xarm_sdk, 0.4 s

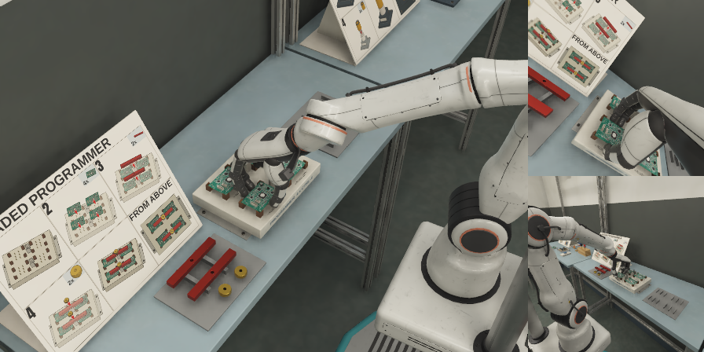R 507 101 59, 1 1 -100, 100 -9 1, 49, tips 21 30 176, 34 101 178, 9 100 178, -14 58 87, -31 57 79. Base. Camera 20 961 1121, 34 -61 -71, -88 -48 0
arm.set_servo_cartesian([507.2, 101.4, 59.4, 179.3, -0.4, 84.9])
arm.set_gripper_position(307)
arm.move_thumb(20.8, 30.0, 176.3)
arm.move_index(33.6, 100.8, 178.1)
arm.move_middle(8.7, 100.3, 178.2)
arm.move_ring(-14.4, 58.0, 87.2)
arm.move_little(-30.6, 57.0, 78.9)
base.move(0.0, 0.0, 0.0)

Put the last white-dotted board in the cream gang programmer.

arm.set_servo_cartesian([507.6, 103.1, 58.1, 179.3, -0.4, 84.9])
arm.set_gripper_position(215)
arm.move_thumb(21.5, 34.0, 175.9)
arm.move_index(33.5, 100.5, 177.9)
arm.move_middle(8.4, 98.2, 177.0)
arm.move_ring(-14.6, 58.1, 87.0)
arm.move_little(-30.1, 57.1, 78.7)
base.move(0.2, 0.2, 0.0)
